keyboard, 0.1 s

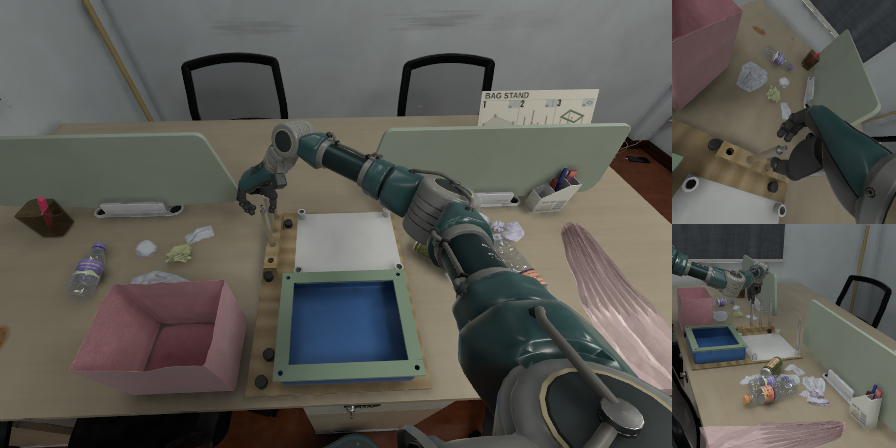R -189 524 505, 0 100 1, -100 0 4, 33, tips 15 23 125, 24 71 126, 7 71 126, -10 41 66, -22 40 59. Base. Head -24 49. Camera 1469, 0 76 65, 100 0 0

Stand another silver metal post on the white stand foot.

> f5 s1 x1
